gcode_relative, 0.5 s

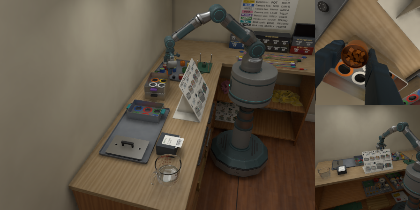R 625 230 152, -1 -1 -100, -43 90 0, 46. Base. Camera 154 1964 1116, 26 -77 -58, -95 -30 -3

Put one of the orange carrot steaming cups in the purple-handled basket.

G91 G1 X15.4 Y114.9 Z-0.5 A0.1 B-0.1 C17.8 S40.4
